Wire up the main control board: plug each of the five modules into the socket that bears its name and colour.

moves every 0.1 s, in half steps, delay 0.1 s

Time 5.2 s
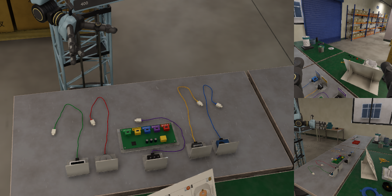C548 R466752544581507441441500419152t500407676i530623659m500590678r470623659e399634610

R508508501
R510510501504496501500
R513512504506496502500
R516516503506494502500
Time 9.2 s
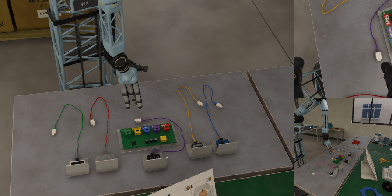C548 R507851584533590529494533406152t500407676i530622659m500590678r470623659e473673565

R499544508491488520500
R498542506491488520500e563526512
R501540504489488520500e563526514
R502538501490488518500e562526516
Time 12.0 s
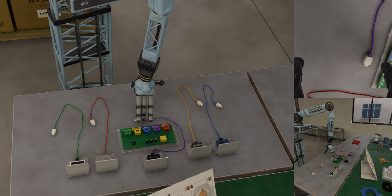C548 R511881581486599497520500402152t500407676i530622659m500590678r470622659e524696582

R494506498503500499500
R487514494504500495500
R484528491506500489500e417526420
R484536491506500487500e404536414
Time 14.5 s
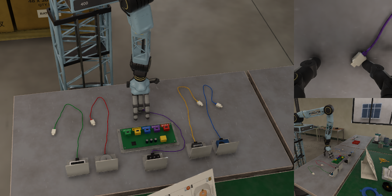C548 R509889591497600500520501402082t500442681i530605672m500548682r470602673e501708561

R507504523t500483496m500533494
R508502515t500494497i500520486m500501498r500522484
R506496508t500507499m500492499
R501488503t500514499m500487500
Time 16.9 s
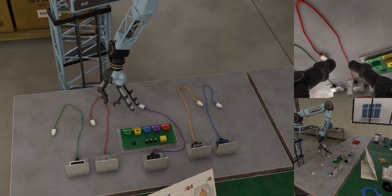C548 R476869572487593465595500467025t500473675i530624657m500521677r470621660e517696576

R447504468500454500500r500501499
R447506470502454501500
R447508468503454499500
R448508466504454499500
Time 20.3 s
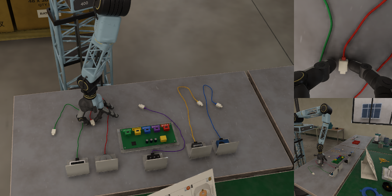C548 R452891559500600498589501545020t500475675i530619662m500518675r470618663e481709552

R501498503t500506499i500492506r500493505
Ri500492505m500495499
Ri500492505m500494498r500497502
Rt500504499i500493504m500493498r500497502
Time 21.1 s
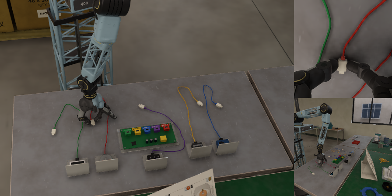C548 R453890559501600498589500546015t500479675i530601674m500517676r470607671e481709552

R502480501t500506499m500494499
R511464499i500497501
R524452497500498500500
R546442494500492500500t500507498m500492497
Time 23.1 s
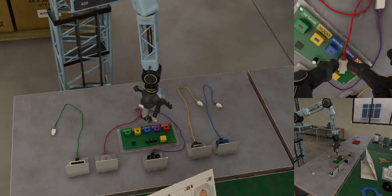C548 R529871550507600495561500579014t500480675i530595676m500518677r470607671e503689569

R563518493499492497500
R542514495
R525510496
R511506497
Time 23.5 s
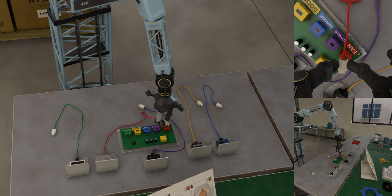C548 R543874549508600495555500583014t500480675i530595676m500518677r470607671e506695568

hold
R499500502498498499500
Rm500490497
R500500500500500500500
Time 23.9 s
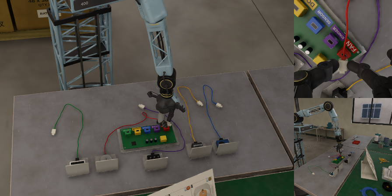C548 R545875548509599495555500583014t500480675i530595676m500518677r470607671e507696569

hold
hold
hold
R498508506498500499500
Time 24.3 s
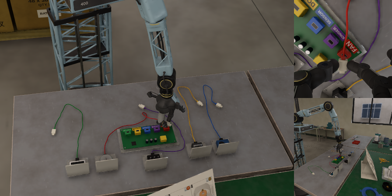C548 R545875548509599494555500583014t500480675i530595676m500518677r470607671e507696569

R494518506497498497500
R491526510496498494500
R491526510494500492500
R491522508495500490500
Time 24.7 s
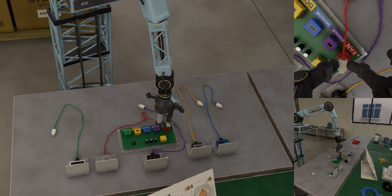C548 R544878550511599493554500584014t500480675i530595676m500518677r470607671e512698571

R494518506492500487500
R494514504487500481500e579522562
R498510506482500473500
R496510505478500470500
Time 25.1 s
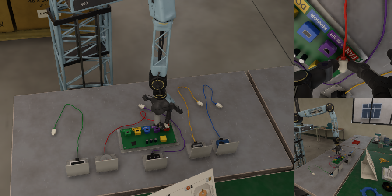C548 R542882551521597488555499584014t500480675i530595676m500518677r470607671e525701581

R495510503477500467500
R496508501477500467500
R493508502475500467500
R495510503475500467500
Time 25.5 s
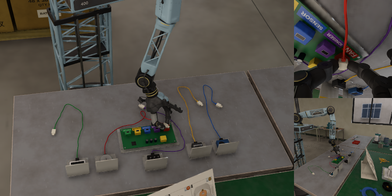C548 R542883551541587474555499584014t500480675i530595676m500518677r470607671e536711590

R495512503477500467500
R497508501484500478500
hold
hold
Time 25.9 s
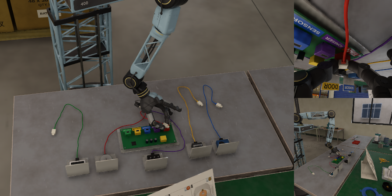C548 R541884551557573463555500584014t500480675i530595676m500518677r470607671e538724588

R501498498500500500500
R501492498506500502500t500512496i500503499m500482493r500502499
R503478499520504502500t500519492i500504498m500471486
R503466497535508501500t500521490i500502499m500468483
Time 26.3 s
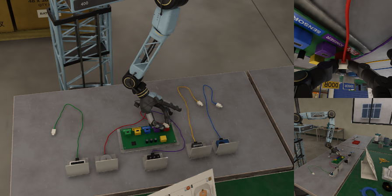C548 R541883551558573463555499584014t500480675i530596676m500518677r470607671e538723588

R500460494547514505500t500522490i500499500m500467483
R499462491554520507500i500497501
R501462492553526511500
R501462492549534512500
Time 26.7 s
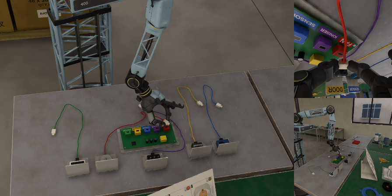C548 R542877551553583481563477575012t500481675i530596675m500517677r470608671e525706579

R502464494544540513500
R502466494543552510500
R502468494541564509500
R501476496538572506500
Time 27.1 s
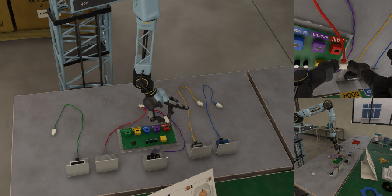C548 R542870550543590495582463544012t500481675i530595676m500517677r470607671e506692569

R503486499532574504500
R504496499529576501500
R504498499526578498500
R502500501523578495500
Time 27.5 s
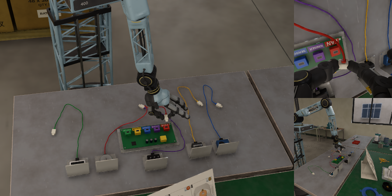C548 R543866549537593496592463487012t500481675i530595676m500517677r470607671e492689563

R501500503520578492500
R504500501518578491500
R503500499516580489500
R502500501516580489500
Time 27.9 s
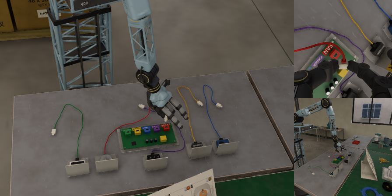C548 R543866549537592489567465435012t500481675i530595676m500517677r470607671e495689565

R501500503515578486500e530500516
R504500501511578485500e530502516
R504502501509580484500
R503504503510580482500
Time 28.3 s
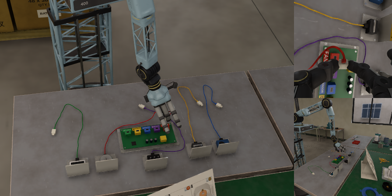C548 R543866549537591480524470408012t500481675i530595676m500517677r470607671e499689567

R504502501509578480500
R503504503505578478500
R503506503501578477500
R505506504498578474500
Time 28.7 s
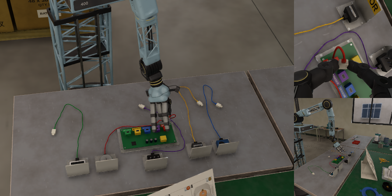C548 R544867549533588466466478408012t500481675i530595676m500517677r470607671e502692567

R505506504495576471500
R503508505489574469500e515554488
R503508505483570469500
R504506506474558470500
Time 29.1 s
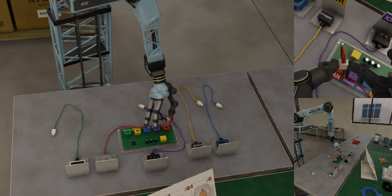C548 R544868549524581446416490447012t500481675i530595676m500517677r470607671e504700565

R504508506468542475500
R503506503470524484500
R503506503476510490500
R502502501485502495500
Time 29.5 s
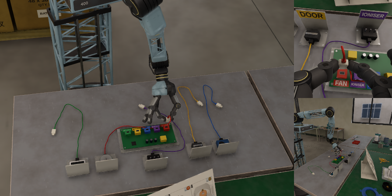C548 R545869550516566427402500478012t500481675i530595676m500517677r470607671e510715565

hold
hold
hold
R500514500492500499500
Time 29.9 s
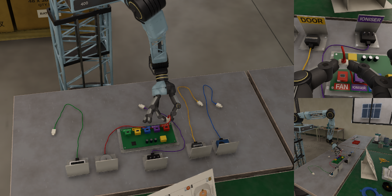C548 R545869550517560422402500479012t500481675i530595676m500517677r470607671e512719566

R499526497488500498500
R499534497486500498500
R497528497488498498500
R498524499490498499500
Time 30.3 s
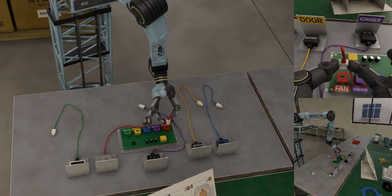C548 R545873549517555418402500479012t500481675i530595676m500517677r470607671e515727567

R498520499492500499500
hold
hold
R500498500
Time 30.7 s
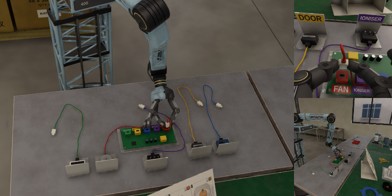C548 R544877549518550416402499479012t500481675i530595676m500517677r470607671e517734568

hold
hold
R497502508506504500500
R498504514512508502500
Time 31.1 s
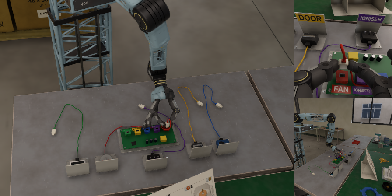C548 R544877549518551416402499479012t500481675i530595676m500517677r470607671e517734568

R498506514512508502500
R499508510508506501500
R499508504
R499508502
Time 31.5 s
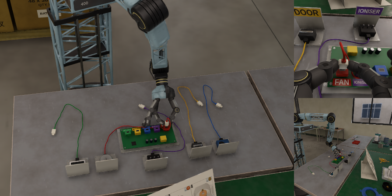C548 R544879552513556419401500484012t500481675i530595676m500517677r470607671e516733567

R500508500
R500510500
R500508500
R500508500
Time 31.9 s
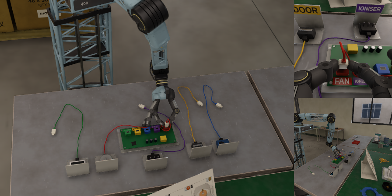C548 R544881551513557419401500484012t500481675i530595676m500517677r470607671e516734567

hold
hold
hold
R500508500
R500510500
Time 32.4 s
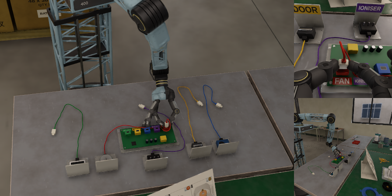C548 R544881551513556418401500484012t500481675i530595676m500517677r470607671e516735567

R500514500
R500516500
R500518500
R500518500
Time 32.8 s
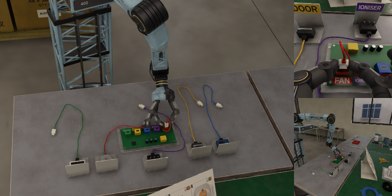C548 R544882552513556418401500484012t500482675i530595676m500517677r470607671e516736567

hold
R499516497
hold
hold
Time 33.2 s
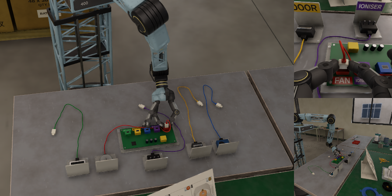C548 R544883551513556418401500484012t500481675i530595676m500517676r470608671e516737567

R499506502
R499500502
R499498502
R499496502
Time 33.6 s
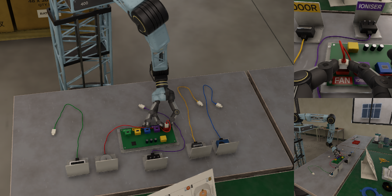C548 R544883551513556418401500484012t500481675i530595676m500517677r470607671e516736567

hold
R499496502
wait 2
R499504502
R499510502
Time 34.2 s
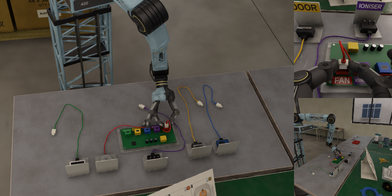C548 R544882551513557419401500484012t500481675i530595676m500517677r470607671e516736567

R499510502
R499510502m500468484
R499508502t500516494i500507497m500476490r500505497
R499504502t500504498i500519489m500492497r500505496
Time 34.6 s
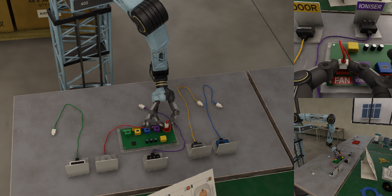C548 R544883551513556418401500484012t500481675i530595676m500517676r470608671e516737567

Rt500495501i500524486m500504501r500512491
Rt500494501i500520487m500506501
Rt500494501i500514489r500510492
R500500500m500504501r500507494
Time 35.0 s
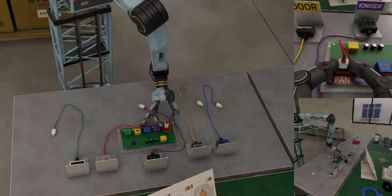C548 R544883552513557419401500484019t500478675i530618662m500520677r470617663e516737567

R499494504t500495500m500504500
R497490509t500497500i500503497m500503500r500504496
R496486518i500503497m500502500
R495482528i500503497
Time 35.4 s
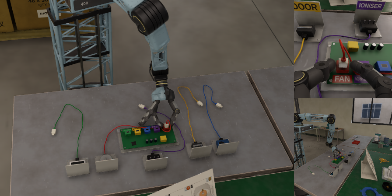C548 R544882552513557419401500484028t500473676i530620661m500525678r470623658e516736567

R494476536i500503497r500504496
R493472540i500503497r500503497e515480511
R492470544i500503497
R492470544i500503497
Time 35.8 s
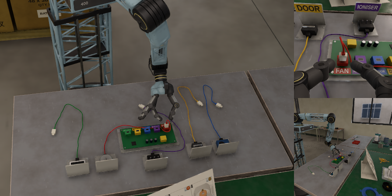C548 R542878559513557419401500484030t500472676i530617663m500525678r470621660e518733569

R492472544i500504496r500503497
R489472541
R488472542i500506495r500503497
R488472542503502503500r500503497
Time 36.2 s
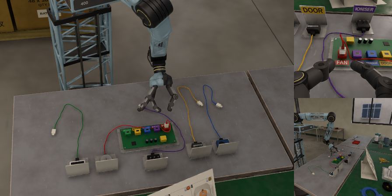C548 R541872567514557419401500484030t500472676i530615665m500525678r470619662e520730571

R484472541511502510500r500503497
R484470537521502520500i500505496r500503497
R480472535532502530500i500505496r500503497
R475474532544500538500i500505496
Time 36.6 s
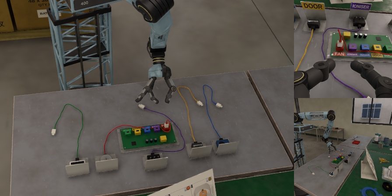C548 R538867576510561422401496484030t500472676i530618663m500525678r470617663e520723571

R470480526554496541500i500505496r500505496
R465486522560492537500
R463496515561486526500
R461504508561482520500r500505496
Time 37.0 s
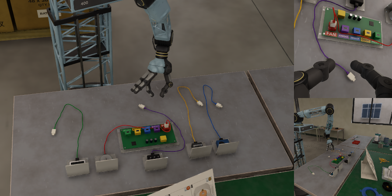C548 R531862583490585448406475476030t500472676i530623658m500525678r470618663e509703568

R463510503555476512500i500502498r500505496e420452474
R467514498549472506500e432470477
R469520498542468501500e442486479
R472522495535462501500e458500482
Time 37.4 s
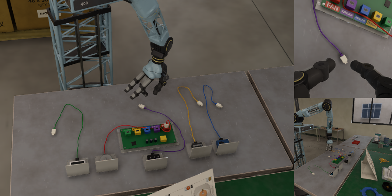C548 R523864585486597480415478452030t500472676i530623659m500525678r470623658e494694562

R473528498530456504500i500503497e475512486
R477530499525454506500e484520484
R481532500523454506500e483530482
R484530499524456504500
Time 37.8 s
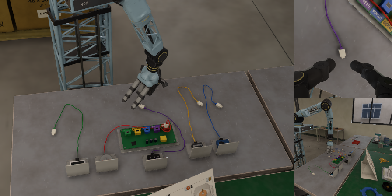C548 R519869585487599497430489429030t500472676i530623659m500525678r470625657e488695559

R488526498520468504500
R492518497515480505500
R497510501
hold
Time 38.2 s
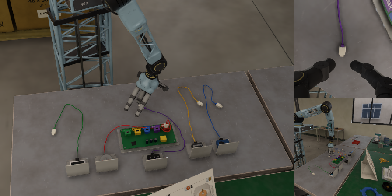C548 R515875586482598509453499412030t500472676i530622659m500525678r470625657e484702555

R500500500500498500500
R500500500
hold
hold
